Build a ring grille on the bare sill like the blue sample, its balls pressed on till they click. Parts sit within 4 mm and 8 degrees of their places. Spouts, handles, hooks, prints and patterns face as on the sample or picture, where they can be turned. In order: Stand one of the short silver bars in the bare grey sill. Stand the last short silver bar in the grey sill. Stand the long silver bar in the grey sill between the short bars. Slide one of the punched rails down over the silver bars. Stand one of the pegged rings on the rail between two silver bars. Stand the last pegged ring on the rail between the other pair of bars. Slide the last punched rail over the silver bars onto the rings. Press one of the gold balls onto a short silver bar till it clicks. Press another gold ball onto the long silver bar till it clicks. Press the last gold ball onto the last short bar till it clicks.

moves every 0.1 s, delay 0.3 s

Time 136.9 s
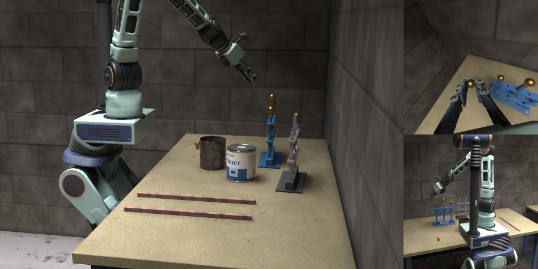C513 R552564748562571533548499412020e449465681

R512480450e494525445
R512482451500501500500
R512484450500501500500
R512486450500502500500
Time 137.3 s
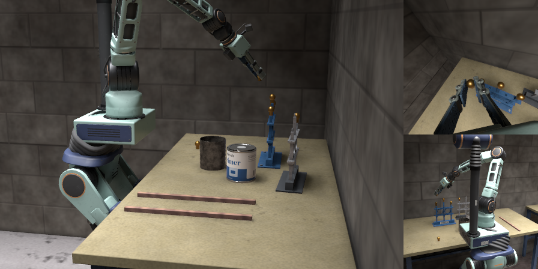C513 R557554728562571533547499412020e448472655

R512488449
R513490448
R513495447500501500500
R513500447500502500500e495521480
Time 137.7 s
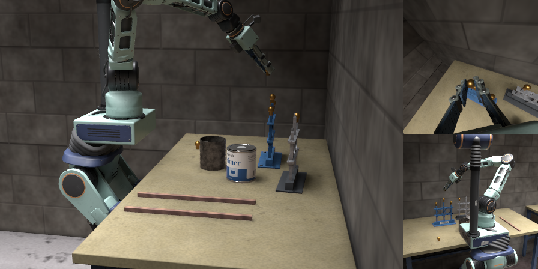C513 R561547709563571532546500411020e445485636

R512505449
R512510449500502500500
R512516449
R511521451
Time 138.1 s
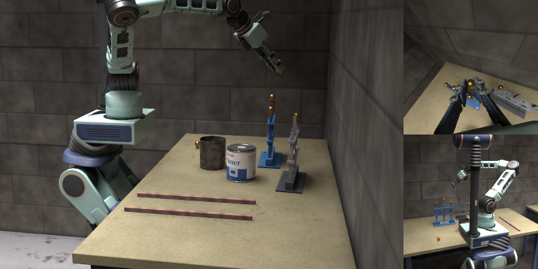C513 R567544683563571531544500410020e443496624

R511526455499502499500
R510529458
R507529468
R504528480
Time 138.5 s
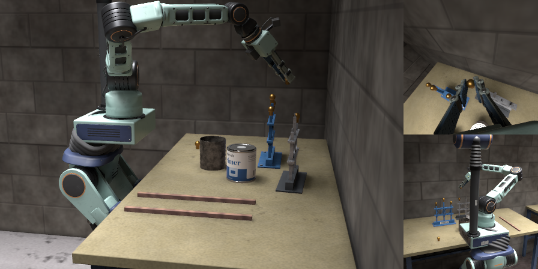C513 R572550660564571531543501410020e443508616

R502522491
R501514497
R500507500
R500504501
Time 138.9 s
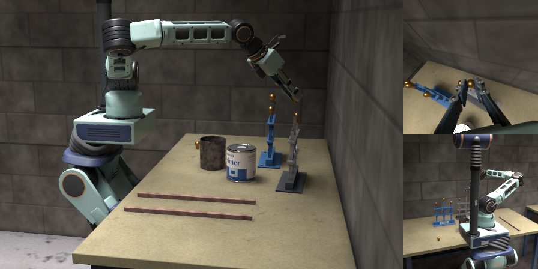C513 R575563646565570530542500409020e443518611

hold
hold
hold
R499503500
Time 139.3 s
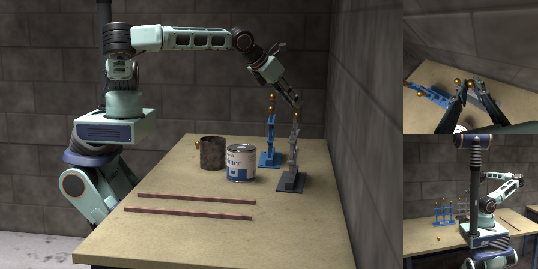C513 R575567645565570529541499409020e443519610

R499506500
R499506500
R500505500
R500505500
R500505500
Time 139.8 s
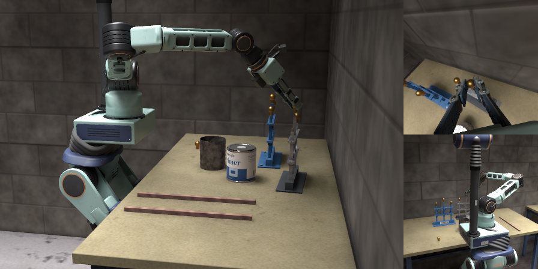C513 R575569645565571529541499409020e443520610

R500505500
R500505500
R500504500
hold
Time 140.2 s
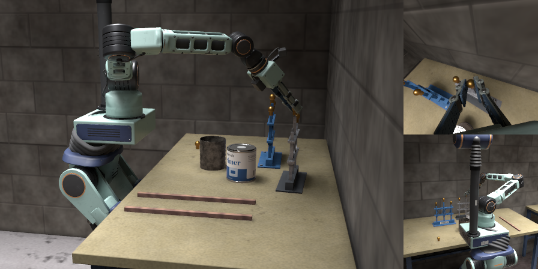C513 R575571645565570529541499409020e443521610

hold
R500502500
hold
hold
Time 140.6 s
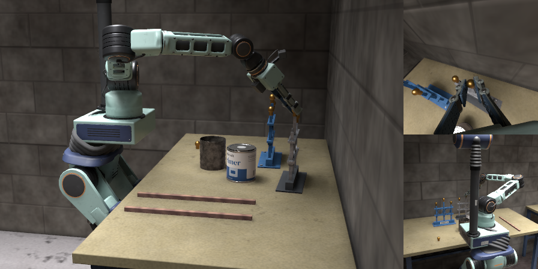C513 R575572645565570529541499409020e443521609

R500504500
R500507500
R500509500
R500511500
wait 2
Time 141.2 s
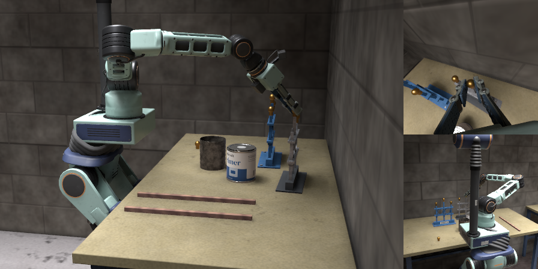C513 R575573645565570529541499409020e443521609

R500507500
R500503500
R500501500
R500499500
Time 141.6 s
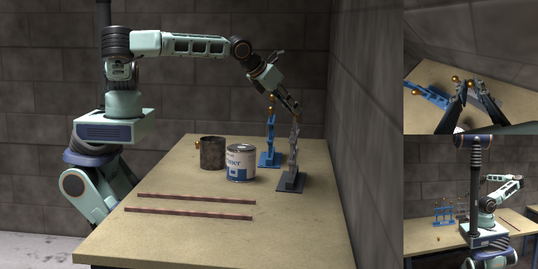C513 R575573645566569529541499409020e443522609

R500498500
R500498500500500501500
hold
hold
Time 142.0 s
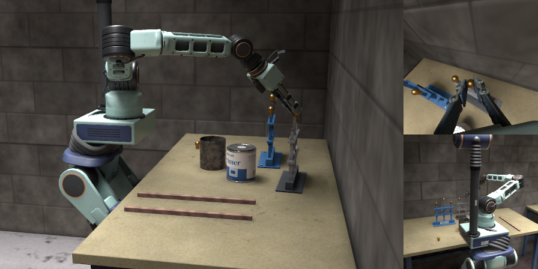C513 R575573645565570529541499409020e443521609

R500498500500500500528
hold
hold
hold
hold
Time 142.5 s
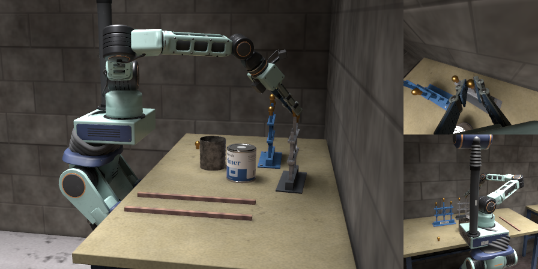C513 R575573645565571529541500409020e443521609

hold
R498497499
R494491498
R489482495
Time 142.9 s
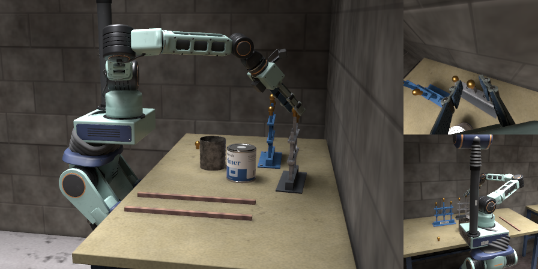C513 R575572645565571529541499409048e443521610

R484472493
R484471493
R488478495
R494488496
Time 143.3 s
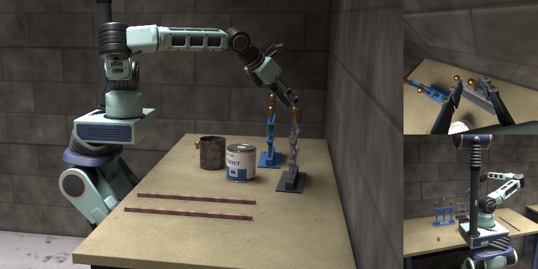C513 R572566644565571529541499409048e441520610

R498495498
hold
R500500500
hold
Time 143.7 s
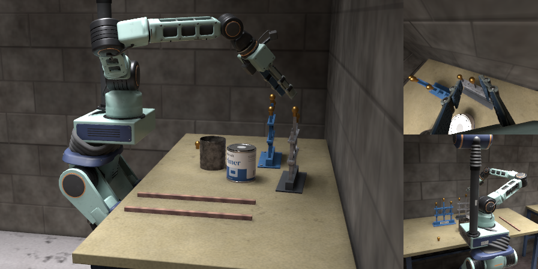C513 R567558642565571529541499409048e435517610

hold
R496504507499498501500
R490508515498495502500
R483514527496490503500
R477519536495486504500
R474522542495484505500
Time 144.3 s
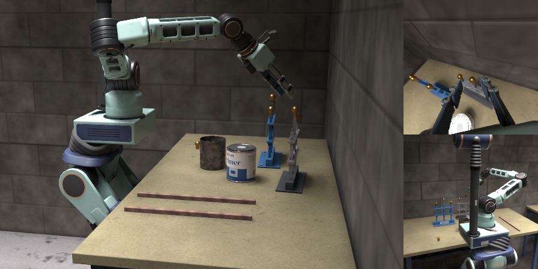C513 R567558642564571529542499409048e435517610

R473523543495484505500
R472523544496483505500
R472523544497482505500
R473523544497482504500
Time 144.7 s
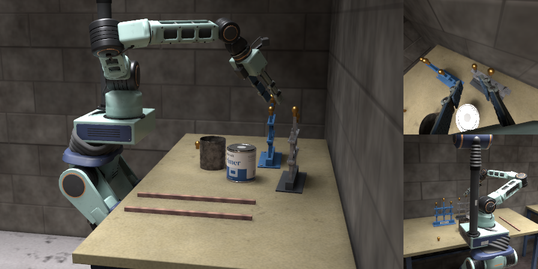C513 R557566657554577535559496419048e435518610

R473523543498483504500
R472523543499482504500
R473522543500482503500
R472522544500482502500
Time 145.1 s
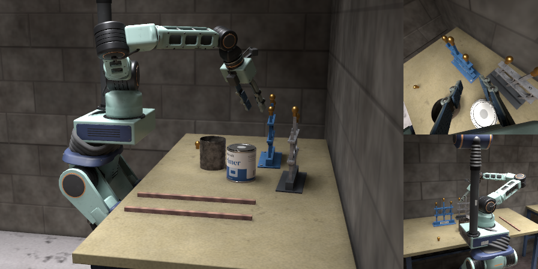C513 R547575674540582542576496435048e439519610

R472522543501482502500
R473522542502482502500
R473523543503483502500
R473522544503483502500
